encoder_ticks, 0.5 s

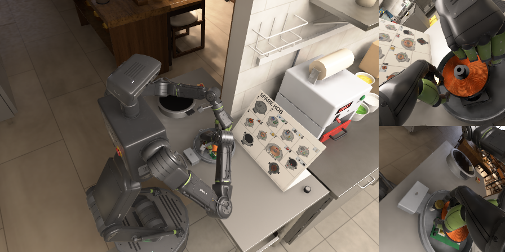R joints 31 33 -40 119 69 -83 -32, 348 -61 57, 1 1 -100, 0 100 1, 25, tips 15 21 124, 14 79 126, 6 43 74, -10 40 66, -22 39 60. L joints 55 20 -60 89 72 -69 -26, 475 -20 60, 0 0 -100, -17 99 0, 21, tips 15 -21 124, 16 -70 125, 7 -44 74, -10 -41 66, -21 -39 59. Torso joints 459. Base. Camera -174 -710 1205, 35 54 -76, 85 -52 2
2396,2422,1588,3406,2838,1098,1689,25,15,21,124,14,79,126,6,43,74,-10,40,66,-22,39,60,2675,2280,1363,3057,2865,1263,1754,21,15,-21,124,16,-70,125,7,-44,74,-10,-41,66,-21,-39,59,459,0,0,2048

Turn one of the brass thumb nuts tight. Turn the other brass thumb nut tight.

2391,2404,1563,3436,2801,1097,1733,19,15,20,124,15,67,125,6,43,74,-10,40,65,-21,39,59,2708,2235,1376,2932,2896,1260,1673,22,15,-21,124,15,-72,125,7,-44,74,-10,-41,66,-21,-39,59,459,0,0,2048
